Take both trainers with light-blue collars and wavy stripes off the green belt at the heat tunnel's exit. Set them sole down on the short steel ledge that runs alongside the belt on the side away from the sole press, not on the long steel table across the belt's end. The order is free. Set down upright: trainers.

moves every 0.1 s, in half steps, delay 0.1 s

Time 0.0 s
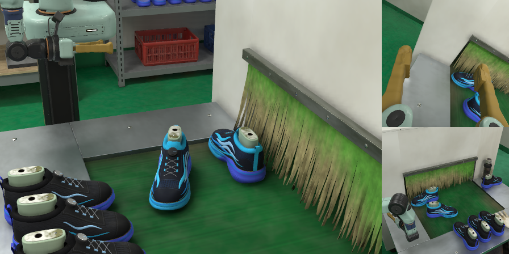C527 R442615590593507535536476410100e389561580

hold
R516492485499506504500
R541480459495514509500
R552474449485514511500
R542478457474504512500
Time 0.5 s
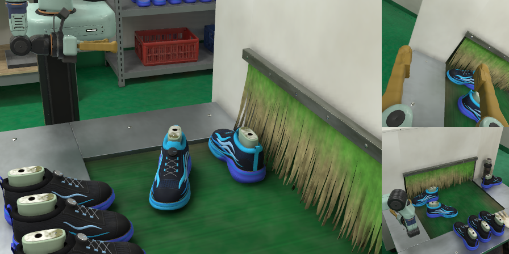C527 R448613585595512530532475409100e392558580

R530486468467496508500
R521490476465490507500
R516492482465488507500
R513494485465486504500
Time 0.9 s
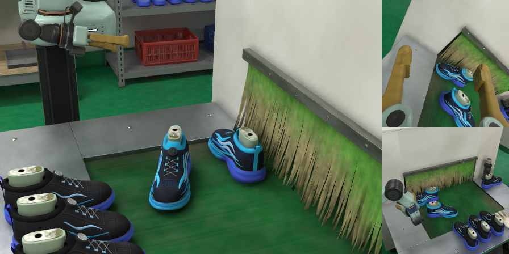C527 R454610579593524529537459417100e399550584

R512494486465484504500
R509496489466484505500
R508496491466482505500
R509496492468482504500
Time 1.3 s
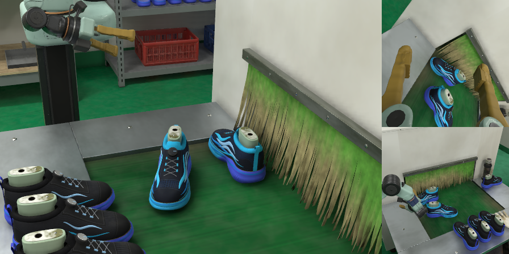C527 R456609576587537533549439437100e402546586

R509496492468480504500
R508496491468480504500
R507498492469480505500
R505498494469480505500
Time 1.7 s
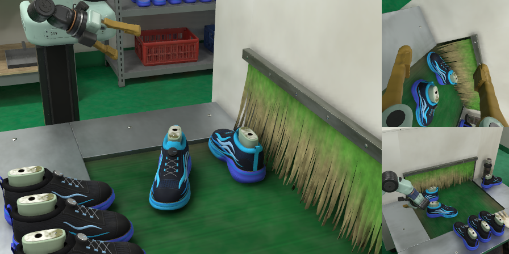C527 R458608575581548535559429462100e405543588

R507498492469480505500
R507498492470478504500
R505498494470476504500
R504498493470478504500
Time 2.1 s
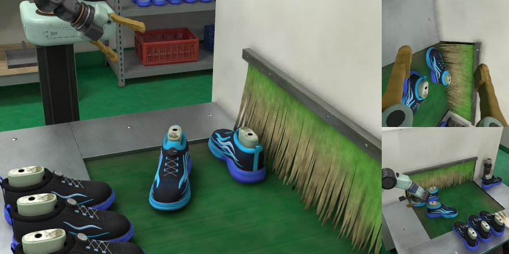C527 R460608573573558536565425488100e408541590

R504498493470478504500
R505498494470476504500
R505500494470476504500
R505500494472476505500
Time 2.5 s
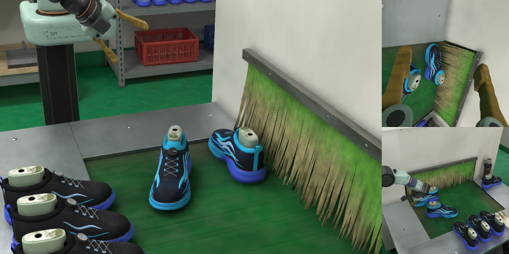C527 R461607572565568534567428516100e410540592

R502498494472474505500
R502498494472474505500
R504498493472474505500
R504498493474474506500
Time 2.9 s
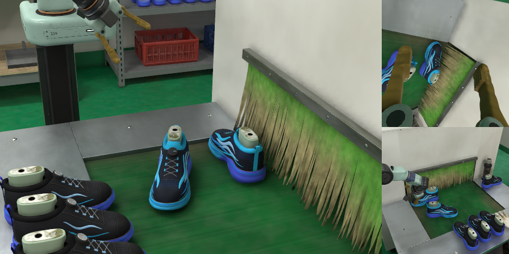C527 R461607570556577530564436543100e412538595

R505498494475474505500
R505498494475474505500
R502498494475472505500
R502498494475472505500
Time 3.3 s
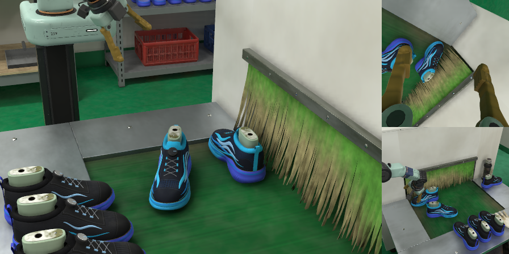C527 R463607569548584525555449566100e415537597

R504498493475472508500
R504498493475472508500
R504498493476472506500
R504498493478470507500
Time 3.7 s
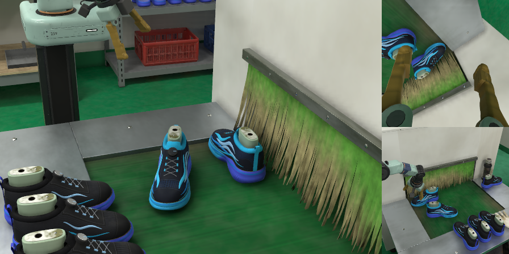C527 R463606568539590518541465584100e417536599

R504496493478470507500
R504496493478470507500
R504496493478470507500
R505496491478470507500
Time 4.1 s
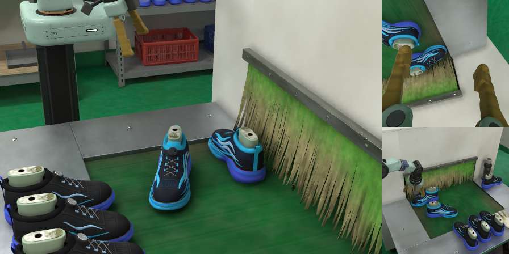C527 R464606566530595511522482596100e419536601

R505496491479470509500
R505496494479470509500
R504498493479470509500
R505496491480470511500
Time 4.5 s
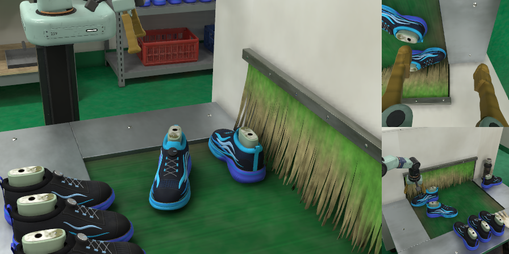C527 R465605564523597502500498600100e421535602

R505496491480470511500
R504496493481470510500
R504496493482470511500
R505496491481470513500
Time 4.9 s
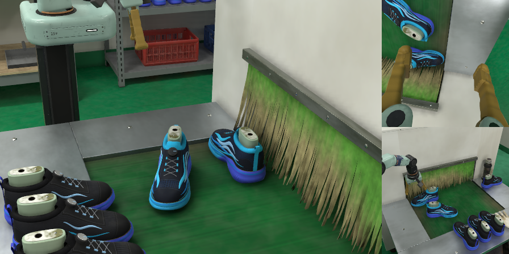C527 R466604563516598492477512597100e423535604

R507496492481470513500
R507496492481470513500
R505496491483470514500
R506496490483470514500
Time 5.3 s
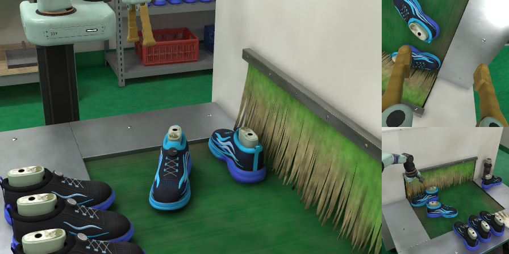C527 R468603561509598481455521587100e425535606

R506496490483470514500
R506496490483470517500
R507496492483470517500
R508494491483470517500
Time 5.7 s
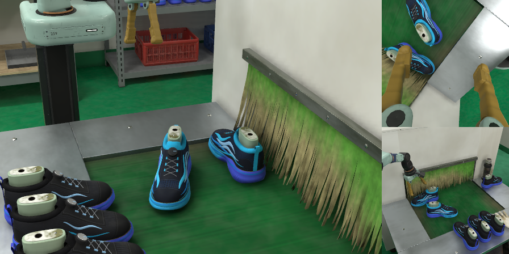C527 R469602559503595470434525571100e428536608

R506494490483470517500
R508494488484472518500
R508494488484472518500
R509494489483472520500
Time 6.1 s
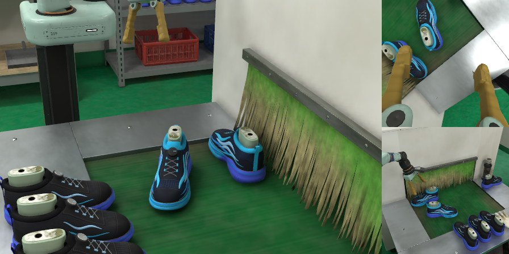C527 R470601557499592460419523555100e430537609

R510494488483472520500
R512492486483474520500
R510490485480474520500
R513490485480474520500
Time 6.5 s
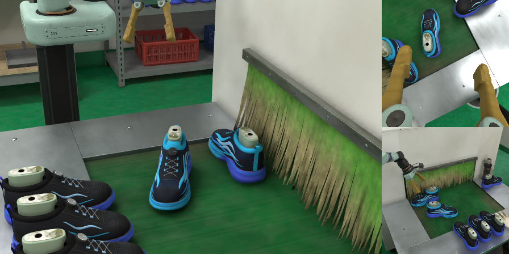C527 R473600554495585447406514532100e433538611

R514490483480476520500
R516488482479476521500
R520486477476478522500
R525484474475480520500
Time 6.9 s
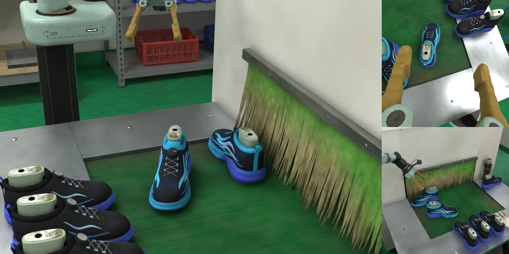C527 R476597550493575434401502513100e436540612

R530482468471486515500
R537478460467490508500
R538474459466496500500
R538474462468500491500
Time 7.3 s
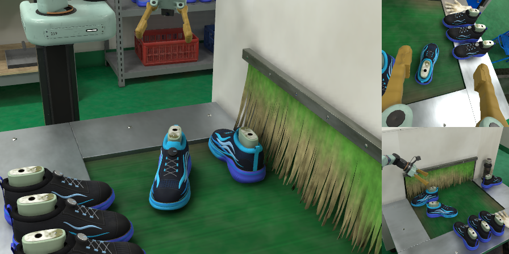C527 R483593543493558419400494504100e441546612

R529482472477500490500
hold
R503498497497500497500
hold
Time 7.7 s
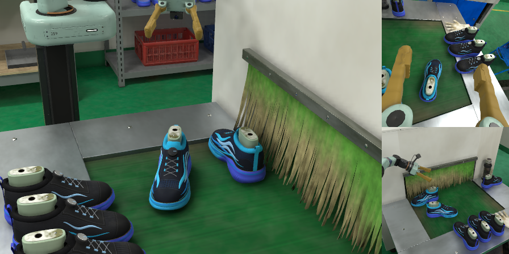C527 R488590539495547412400499505100e445553611

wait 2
R500502500
R498510499e500510500
R498522499e500522500
R500532500e500532500
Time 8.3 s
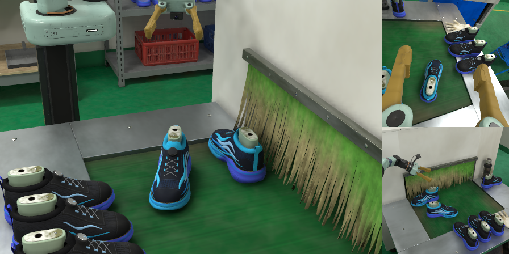C527 R488591538495547412400500505100e445554611

R500542500e500538500
R500548500e500542500
R500548500e500542500
R499540502e500538500
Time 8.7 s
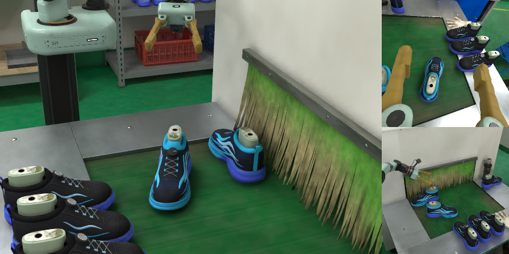C527 R488600538495547412400500505100e445562611

R499538502e499538502
R500540500e500540500
R500540500e500538500
R498538499e500536500
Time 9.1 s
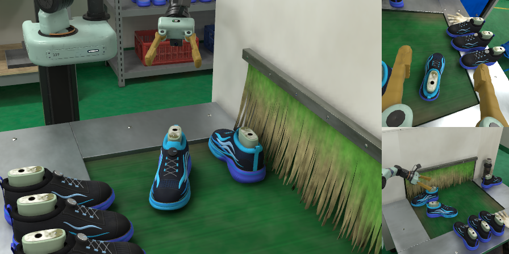C527 R488609539495547412400500505100e445570611

R498536499e500536500
R500532500e499536502
R500536500e500538500
R500538500e500538500
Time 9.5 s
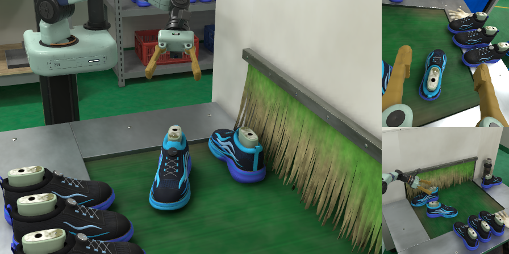C527 R488616538495547412400500505100e445578611

R500538500e500538500
R500536500e499536502
R499536502e499536502
R498538499e499538502
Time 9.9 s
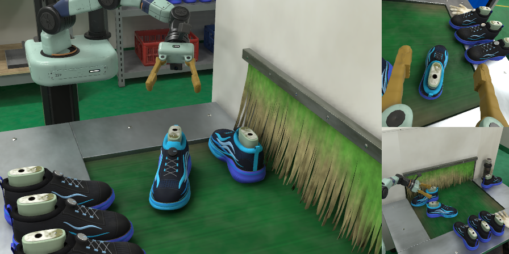C527 R488624538495547412400500505100e445586611

R500536500e500540500
R500538500e500540500
R500540500e500540500
R498540499e500538500
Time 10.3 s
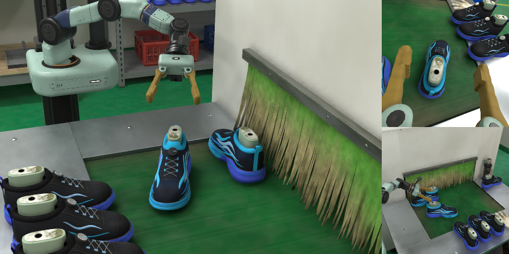C527 R488633539495547412400500505100e445594611

R498534499e499536502
R500524500e499532502
Re499520502
R499502502
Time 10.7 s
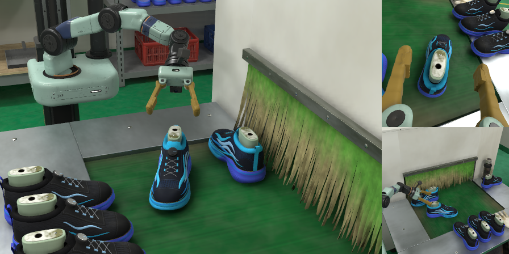C527 R488639538495547412400500505100e445602611

hold
hold
hold
R503522487500498500500
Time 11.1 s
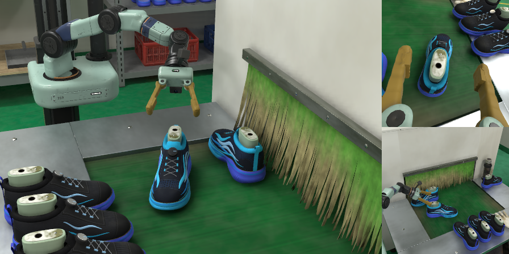C527 R488640539496547412400500505100e445603611

R507544474500496500500
R507554467500494500500
R505554467500494500500
R502550470
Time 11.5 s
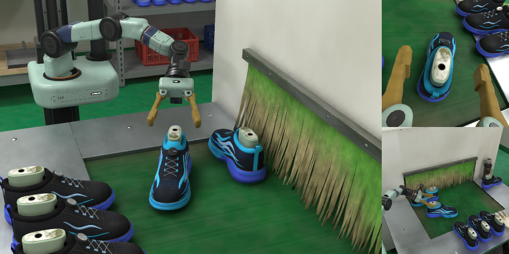C527 R489647534497547412400499503100e446608608

R501546472500496500500
R501540474
R500534479
R500526484
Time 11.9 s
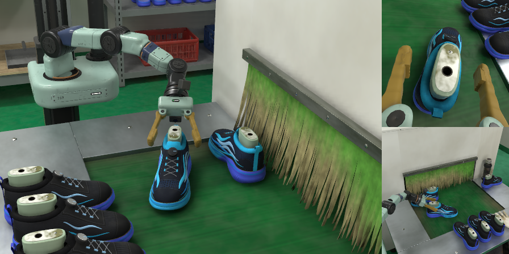C527 R489657528499547412400499500100e446617605

R500520487
R499512492500500497500
hold
hold
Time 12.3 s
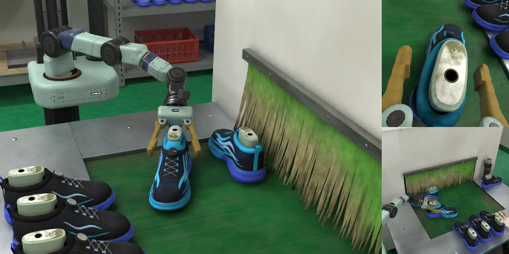C527 R489662525500547412400500500100e446623603

R500498500500500500460
R500500500500500500460
R500500500500500500460
hold
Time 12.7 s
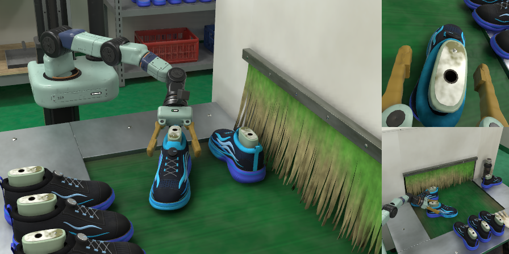C527 R489661525500547412400500500100e446623603

R499500502500500500460
R499500502500500500460
R499500502500500500490
R499500502500500500490
